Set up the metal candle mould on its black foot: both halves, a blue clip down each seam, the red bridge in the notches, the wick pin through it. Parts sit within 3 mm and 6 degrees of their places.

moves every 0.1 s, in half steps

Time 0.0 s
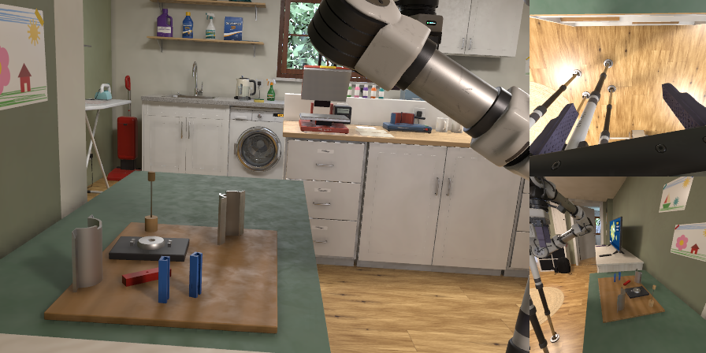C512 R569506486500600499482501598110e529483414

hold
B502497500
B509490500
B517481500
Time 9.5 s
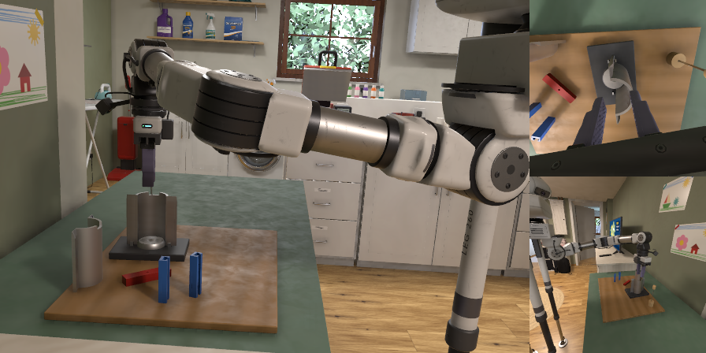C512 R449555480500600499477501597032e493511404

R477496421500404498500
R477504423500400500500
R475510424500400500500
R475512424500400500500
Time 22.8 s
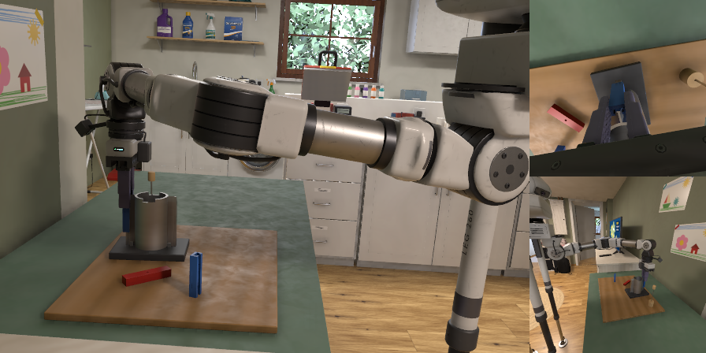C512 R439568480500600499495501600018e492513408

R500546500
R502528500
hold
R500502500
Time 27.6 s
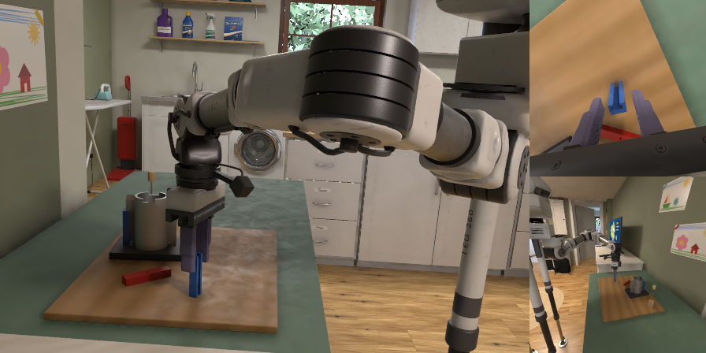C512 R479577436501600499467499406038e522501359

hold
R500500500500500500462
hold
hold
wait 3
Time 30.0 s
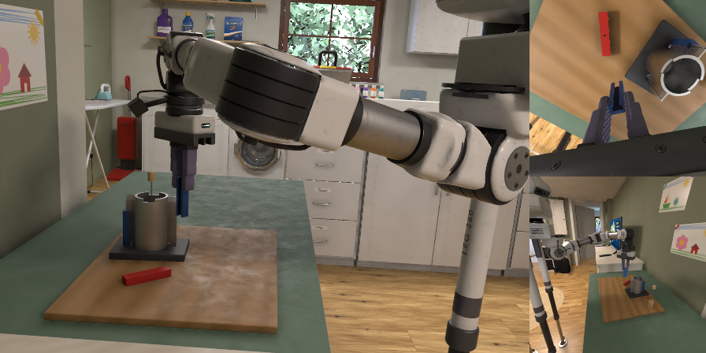C512 R468552466501600499433501574018e502505383

R483472553500602500500
R480472558500594502500
R481482555500564502500
R484492549500530500500
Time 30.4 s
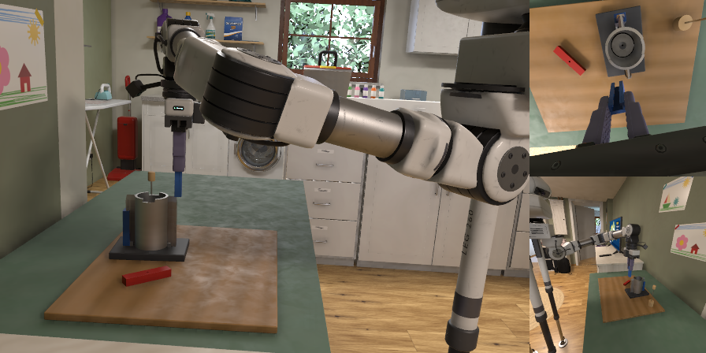C512 R464547477500600499492501600018e497506395

R490498529500510500500
hold
hold
hold
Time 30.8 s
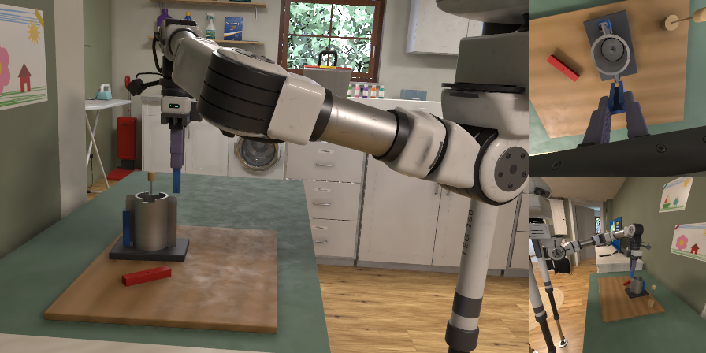C512 R463546481500600499496501600018e496506399

R502504500
R502506500498500502500
R500510500
R500512500
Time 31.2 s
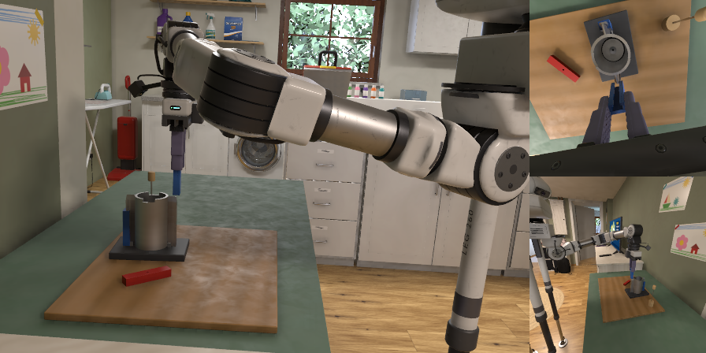C512 R463548481499600499496501600018e496506399

R500516500
R500516500
R500512500
hold
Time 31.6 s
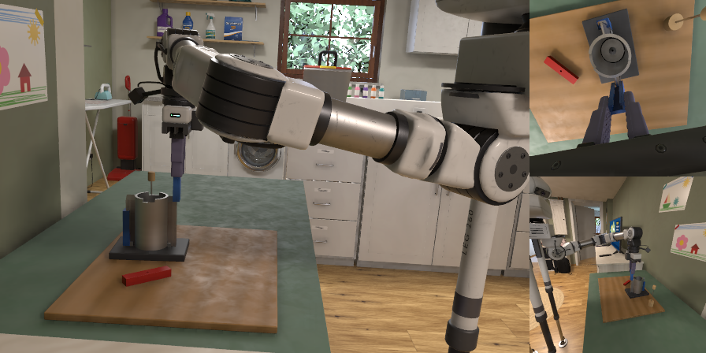C512 R463551481499600499496501600018e496507399

hold
hold
R500520500
R500544500
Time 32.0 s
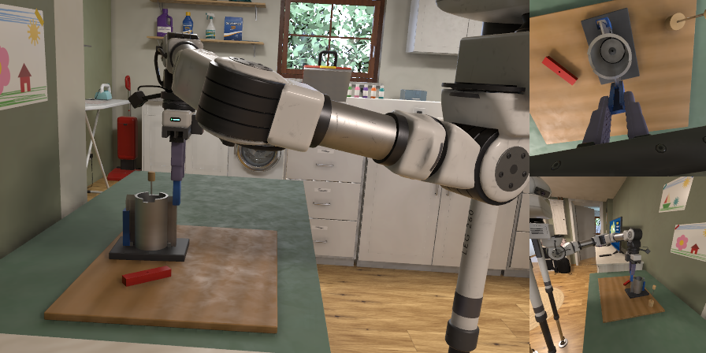C512 R463552481499600499496501600018e495508398

R500564500
R500570500
R500568500
R500562500
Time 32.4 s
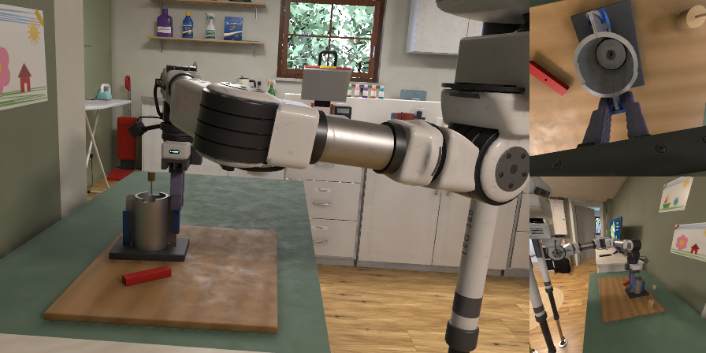C512 R463568481499600499496501600018e495515397

R500546500
R500528500
R500512500
hold
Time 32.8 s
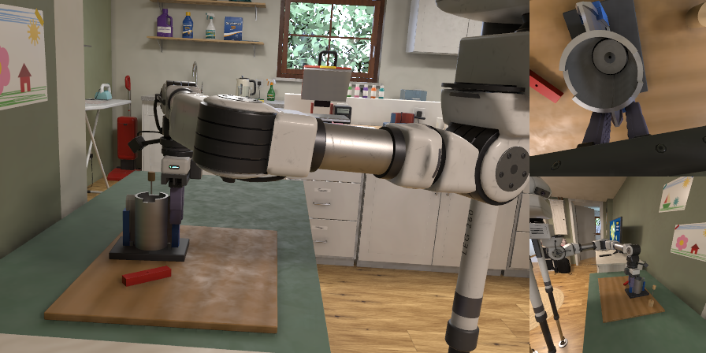C512 R463573481499600499496501600018e494518397

hold
R500500500500500500514
hold
hold
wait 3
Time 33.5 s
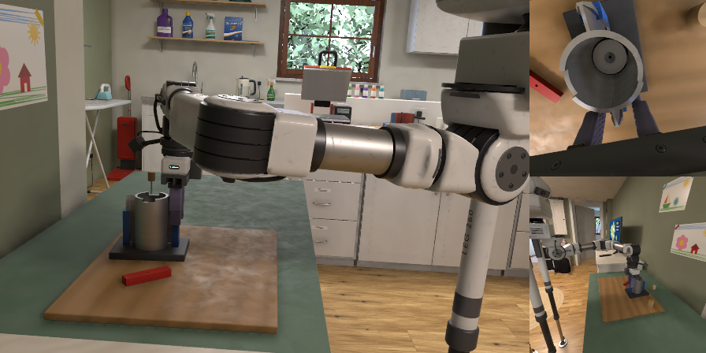C512 R463573481499600499496501600032e494518397

hold
hold
R500478500500500500504
R500454500e501482504
R500438500e501476506
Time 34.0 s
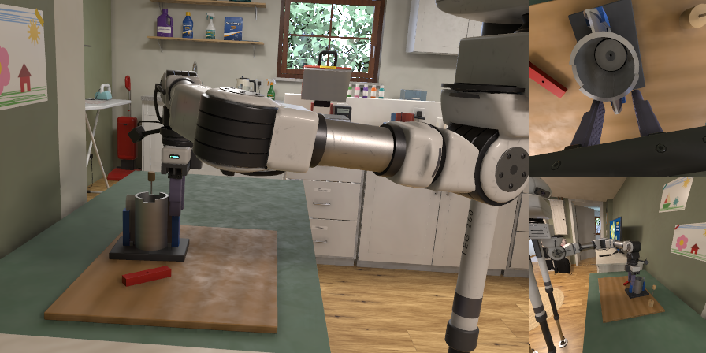C512 R463567481499600499496501600036e495516397

R499434494498498500500
R495438466500490500500
R487452433500482500500
R482480408500468500500
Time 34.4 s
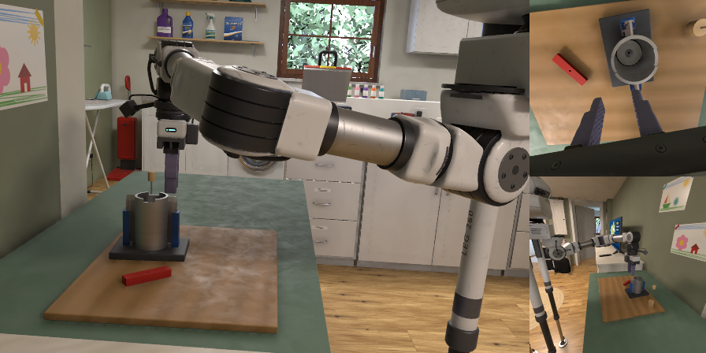C512 R461555471499600499486501599036e497510392

R480510398502456498500
R481542402502450498500
R485568415500450500500
R489586441500454500500
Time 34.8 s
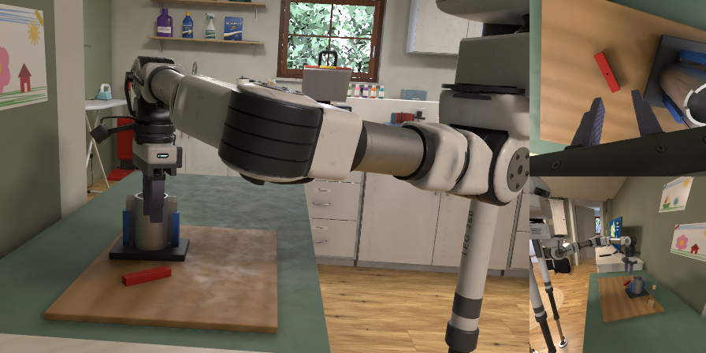C512 R458566452500600499451501587036e504514377

R492590465500462500500
R496578482500478500500
R498558492500492500500
R502530498
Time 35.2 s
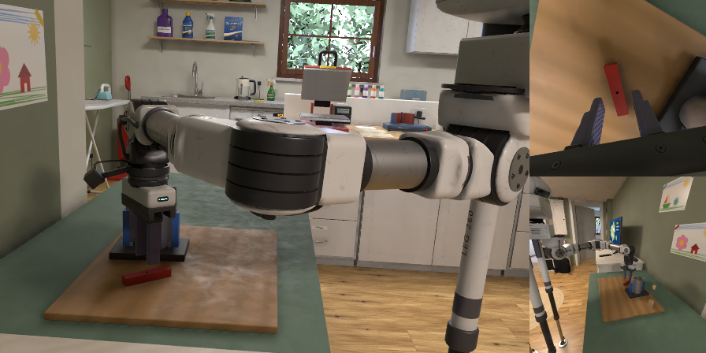C512 R457581448500600499440501580036e506522373

hold
R500500500
hold
R500502500
R500514500
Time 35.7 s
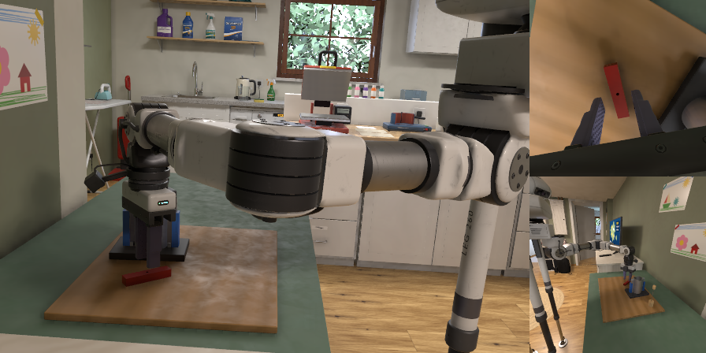C512 R457582448500600499440501580036e506522373

R500528500
R498532500
R500526500
R500514500
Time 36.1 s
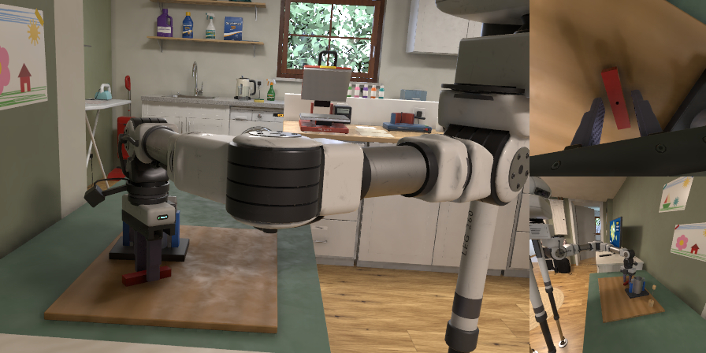C512 R457588448500600499440501580036e506525373

hold
hold
R500500500
R500500500500500500464
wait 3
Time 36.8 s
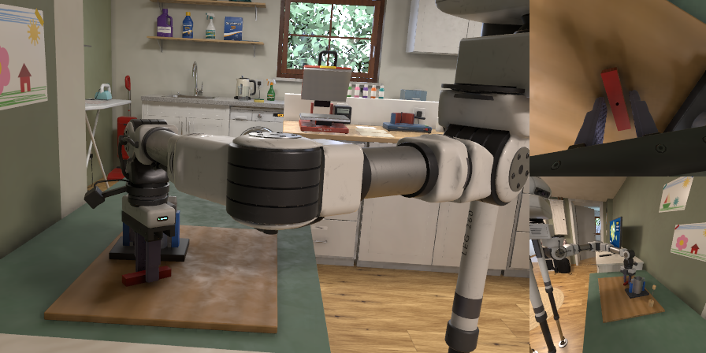C512 R457588448500600499440501580023e506526373

hold
hold
R500496500
R500476500
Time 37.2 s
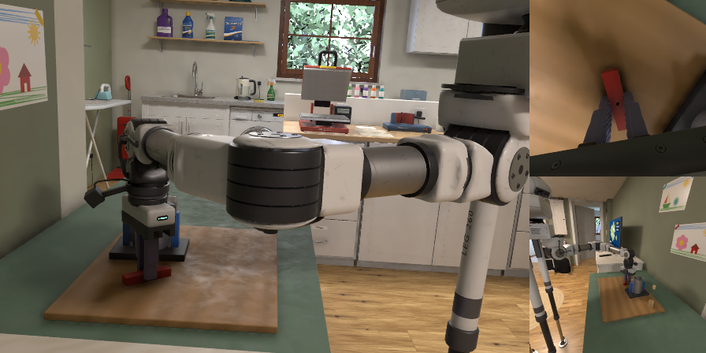C512 R457587448500600499440501580017e506525373

R500450500500496500500e500484500
R499422506500480500500
R499404513500460500500
R495394524500442500500
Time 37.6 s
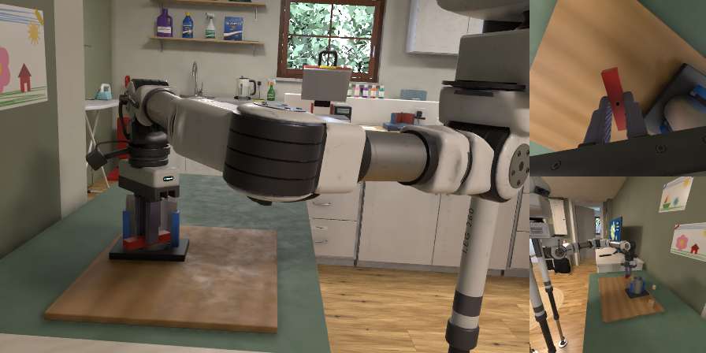C512 R457572449500600499428500570017e505518374

R492396539500430500500
R488418566500424500500
R485446589500424500500
R483476602502434500500
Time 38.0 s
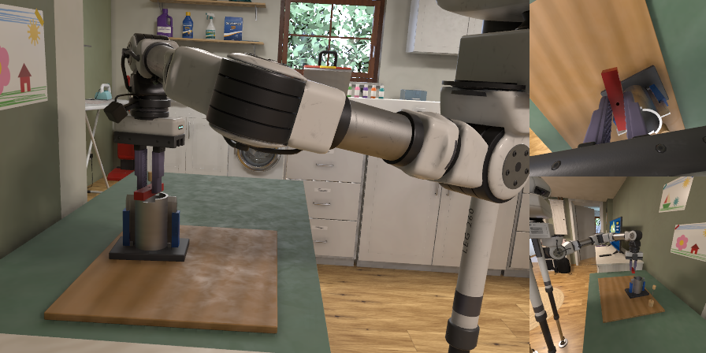C512 R454554465500600499401501516017e500507387

R483498598502446500500
R486514577500466502500
R491522551
R497518523
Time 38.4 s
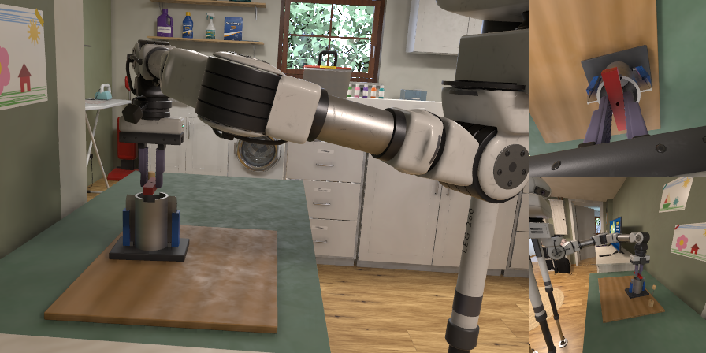C512 R451557480500600499400500496017e495506401

hold
R500500500
hold
hold
R498502500
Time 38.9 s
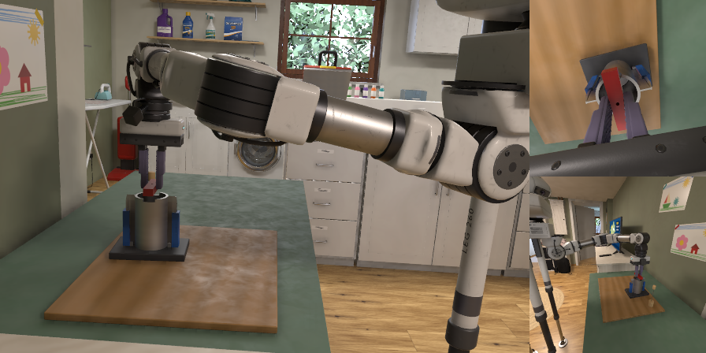C512 R451557480500600499400500496017e495507402

R498506500500500498500
R500510500
R500514500
R500514498
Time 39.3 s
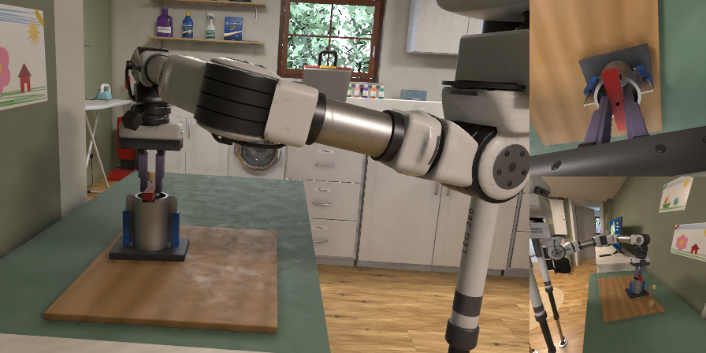C512 R451560480501600499400501496017e494508402

R500512500
R500508500
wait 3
R500500500500500500510
R500500500500500500508
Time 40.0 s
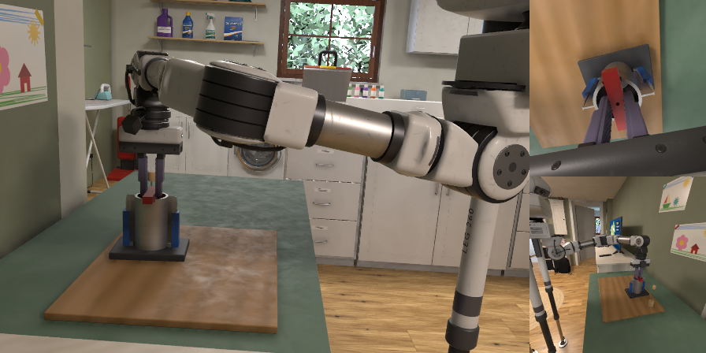C512 R451561480501600499400501496017e494509402

hold
hold
hold
hold
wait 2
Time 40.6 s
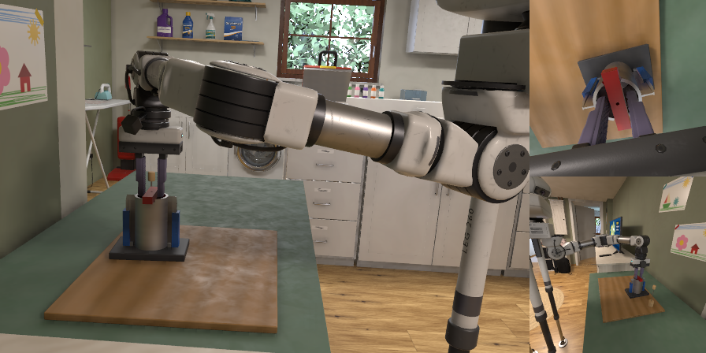C512 R451561480501600499400501496025e494509402

R500478500
R499458506
R493452532
R485458563
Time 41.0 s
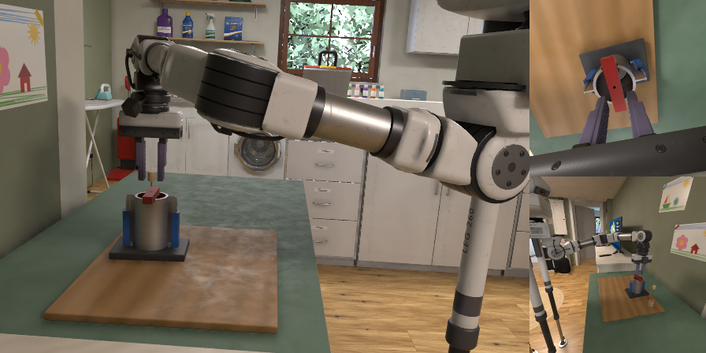C512 R450553485501600499400501496025e494505405

R480474586
R478488597500502500500
R478498595
R480504588
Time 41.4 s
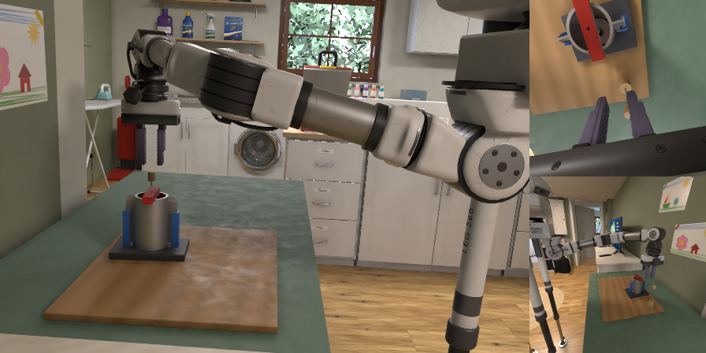C512 R445550505501600499400501497025e492504427

R484514567
R489520543
R494516520
hold
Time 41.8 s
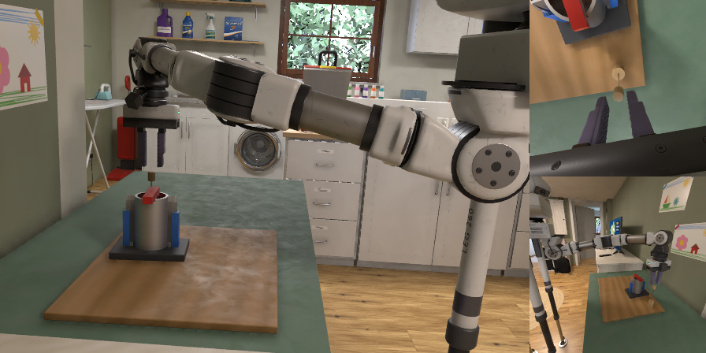C512 R444553513501600499400501497025e493507439

hold
hold
R498516500500500500507
R498532502
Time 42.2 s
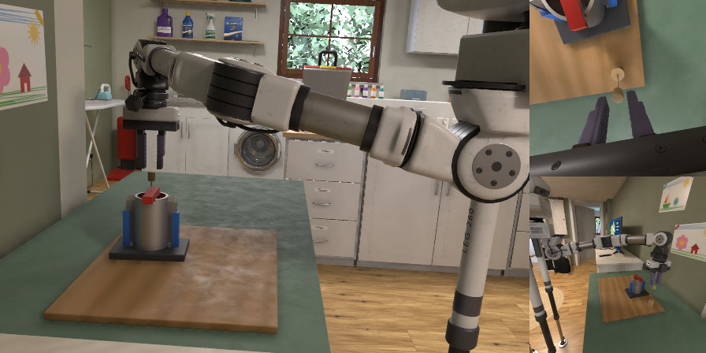C512 R443556513501600499400501497025e493507439

R500538502
R500530500
R500518500
hold
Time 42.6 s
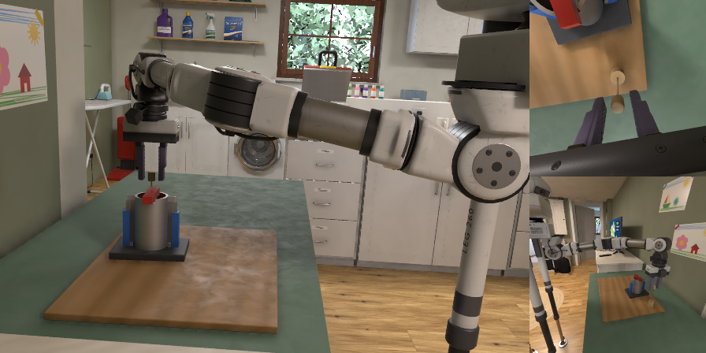C512 R443561513501600499400501497032e492510438

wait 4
R500500500500500500468
hold
hold
hold
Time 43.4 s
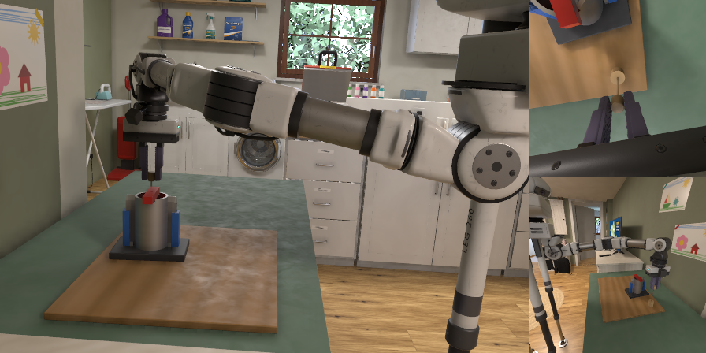C512 R443561513501600499400501497015e492510438

hold
hold
R500486500
R500462500
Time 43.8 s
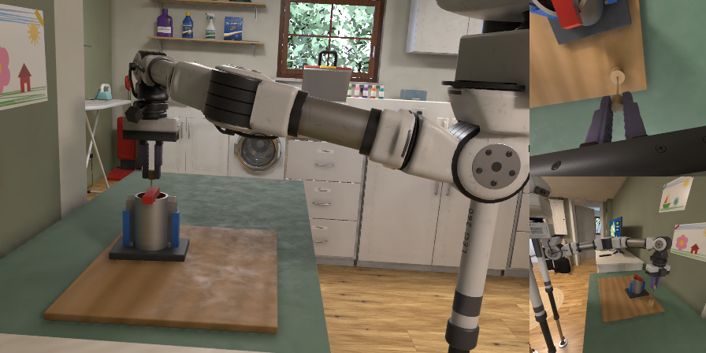C512 R443559513501600499400501497014e492510439

R500438498
R502422498
R503406487
R506394470502500500500
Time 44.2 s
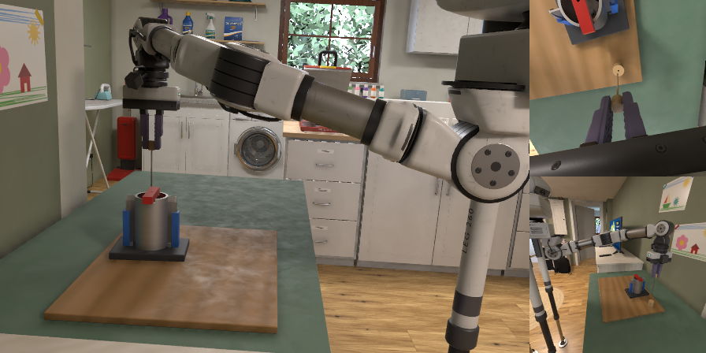C512 R444541511500600499400500497014e494502440

R510400444
R519422418
R523448399500500500500
R523472391
